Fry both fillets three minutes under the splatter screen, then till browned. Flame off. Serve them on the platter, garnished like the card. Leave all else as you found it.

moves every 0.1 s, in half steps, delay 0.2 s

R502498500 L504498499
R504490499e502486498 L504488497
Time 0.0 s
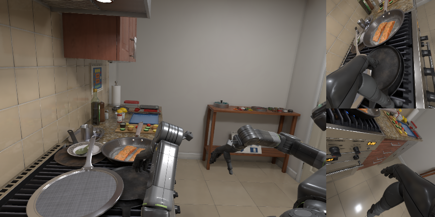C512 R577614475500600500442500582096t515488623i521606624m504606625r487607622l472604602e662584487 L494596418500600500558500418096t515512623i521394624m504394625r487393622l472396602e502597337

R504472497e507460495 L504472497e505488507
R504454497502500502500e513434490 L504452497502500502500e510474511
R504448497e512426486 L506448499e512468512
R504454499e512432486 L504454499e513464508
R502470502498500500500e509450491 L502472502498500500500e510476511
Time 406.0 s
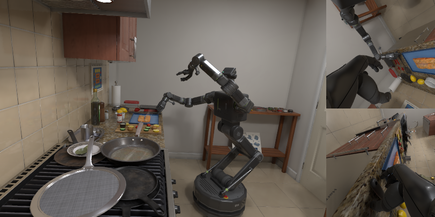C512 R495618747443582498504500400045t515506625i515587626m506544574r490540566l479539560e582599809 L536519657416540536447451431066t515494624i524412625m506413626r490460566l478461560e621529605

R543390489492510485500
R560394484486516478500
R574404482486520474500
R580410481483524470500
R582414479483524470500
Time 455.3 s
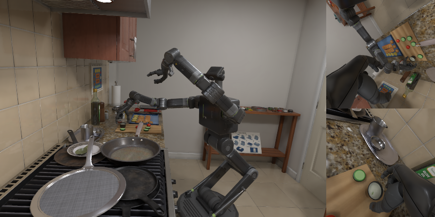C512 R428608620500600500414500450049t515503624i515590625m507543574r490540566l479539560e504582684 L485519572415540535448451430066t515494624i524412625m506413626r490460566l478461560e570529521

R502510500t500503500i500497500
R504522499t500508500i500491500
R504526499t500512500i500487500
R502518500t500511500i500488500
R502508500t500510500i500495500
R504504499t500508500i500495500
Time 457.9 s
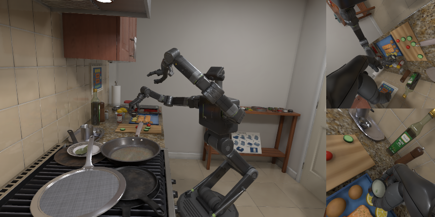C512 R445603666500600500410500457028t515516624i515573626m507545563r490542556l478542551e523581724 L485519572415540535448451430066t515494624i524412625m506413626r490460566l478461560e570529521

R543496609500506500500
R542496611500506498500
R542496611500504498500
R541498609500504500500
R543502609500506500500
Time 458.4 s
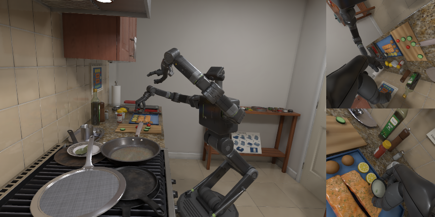C512 R455603693500600500408500462028t515516624i515573626m507545563r490543556l478542551e542574742 L485519572415540535448451430066t515494624i524412625m506413626r490460566l478461560e570529521

R540508603500506500500e575454525
R530534578
R519556546500502500500
R509558519
R505540503
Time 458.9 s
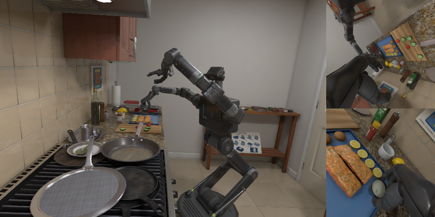C512 R464605718500600500406500465028t515516624i515573626m507545563r490543556l478542551e561562749 L485519572415540535448451430066t515494624i524412625m506413626r490460566l478461560e570530521

R502520498
hold
hold
hold
hold
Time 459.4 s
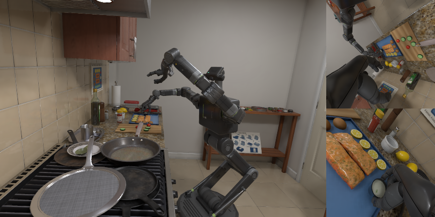C512 R465615721500600500406500466028t515516624i515573626m507545563r490543556l478542551e563561749 L485519572415540535448451430066t515494624i524412625m506413626r490460566l478461560e570529521

Rt500504500i500496499
Rt500501500i500500501
Rt500499500i500501500
Rt500499500i500501500
R500498498t500498500i500502500
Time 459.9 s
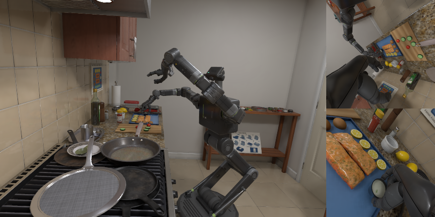C512 R465615721500600500406500466030t515515624i515575626m507545563r490543556l478542551e563561749 L485519572415540535448451430066t515494624i524412625m506413626r490460566l478461560e570529521

Rt500497500i500503500
Rt500493500i500509500m500499504r500500503l500499503
Rt500494500m500498507r500499504
Rt500498500m500498507r500497504l501498506
Rt500501500m499500506r500498505l500499504
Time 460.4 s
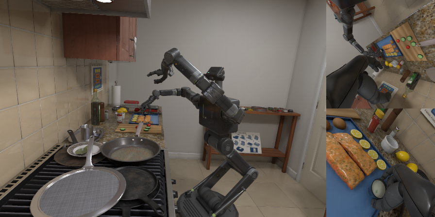C512 R465615720500600500406500466038t515509624i515581626m507544565r490542558l478541552e562561749 L485519572415540535448451430066t515494624i524412625m506413626r490460566l478461560e570529521

R504496497m499501505r500499505l500500503
Rr500501503l500500502
R502494500r500500502
R502494500r500500502l500500501
R503476493l500500501
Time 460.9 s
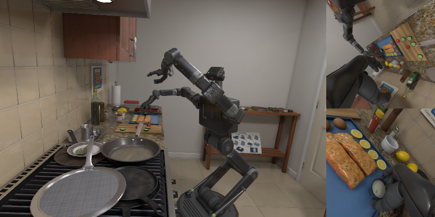C512 R465615720500600500406500466040t515509624i515584626m506543574r490540564l478540558e563561749 L485519572415540535448451430066t515494624i524412625m506413626r490460566l478461560e570529521

R505448483500498500500
R508436458500496500500
R512454423500492500500l501499501
R516480394500488500500
R518494384500486500500
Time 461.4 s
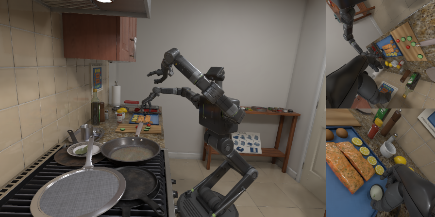C512 R466606715500600500407500464040t515509624i515584626m506544574r490540566l478540559e562561749 L485519572415540535448451430066t515494624i524412625m506413626r490460566l478461560e570529521

R518498384500486500500
R518498384500486500500
R520498383500486500500
R520498383500486500500
R518498384500486500500
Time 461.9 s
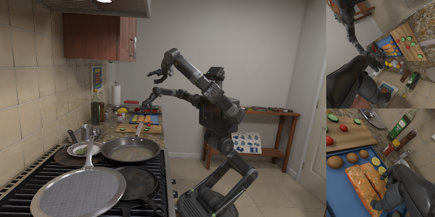C512 R470605688500600500411500454040t515509624i515584626m506544574r490540566l479539560e554566747 L485519572415540535448451430066t515494624i524412625m506413626r490460566l478461560e570529521

R518496384500486500500e426542455
R520498383500486500500
R521496385500486500500
R520500383500486500500
R519500386500486500500
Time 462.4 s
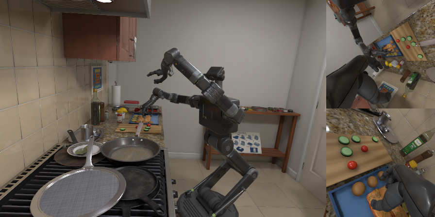C512 R474605660500600501417500444040t515509624i515584626m506544574r490540566l479539560e537577738 L485519572415540535448451430066t515494624i524412625m506413626r490460566l478461560e570529521

R517512400500488500500
R513528429498492500500
R510532462498496500500
R508520485
hold
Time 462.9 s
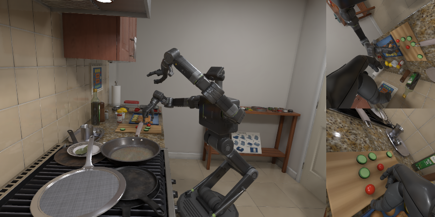C512 R477609636500600500423500436040t515509624i515584626m506544574r490540566l479539560e522586722 L485519572415540535448451430066t515494624i524412625m506413626r490460566l478461560e570529521

hold
hold
R500510500t500502500
R500522500t500508500i500494500
R502526502t500511500i500490500
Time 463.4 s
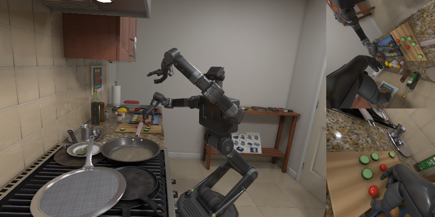C512 R477611635500600500423500436040t515509624i515584626m506544574r490540566l479539560e521587721 L485519572415540535448451430066t515494624i524412625m506413626r490460566l478461560e570529521

R502518500t500511500i500490500
R502508500500500502500t500510500i500489500
Rt500509500
R504500499t500503500i500493499
Rt500503500
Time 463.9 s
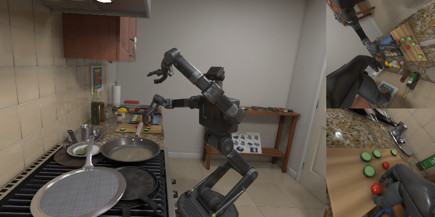C512 R477616636500600500423500436019t515523625i515571626m506543574r490540566l479539560e523589722 L485519572415540535448451430066t515494624i524412625m506413626r490460566l478461560e570529521

R502500500t500503499i500493499r500500499l500500499
R502500500t501508498i501490498m500500497r500500497l500500498
Rl501500497
Rt500509498i501490498m500500497r500500497
Rt500508498m500500497r500500497l501501497
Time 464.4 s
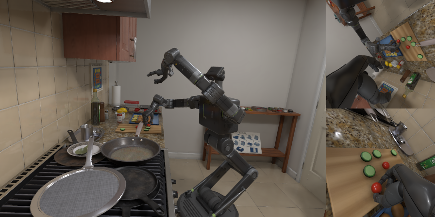C512 R477616636500600500423500436014t515527624i515567626m506543572r490540564l479539558e523589722 L485519572415540535448451430066t515494624i524412625m506413626r490460566l478461560e570529521

Rm500500497r500500497
Rm500500497r500500497l500500498
R502496502m500500497r500500497l500500498
R501468504
R498440514m500500497r500501498l500501498e494472501
R487434545t501507499
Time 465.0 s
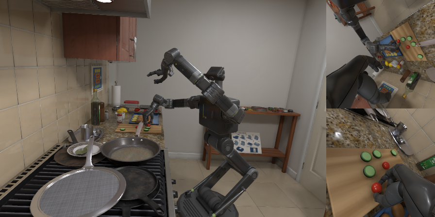C512 R477616636500600500423500436013t515527624i515566626m506544567r490540560l479539554e523589723 L485519572415540535448451430066t515494624i524412625m506413626r490460566l478461560e570529521

R475454583500502500500
R466476609500504500500t500506499i501493498m500501499r499501499l500501499
R466490617t500505499i501495499m500501500r499502499l500501500
R464496619500504500500t500504499i501496499m500500501r499501500l500500501
R463496615t500503499m500500503r500500502l500499502
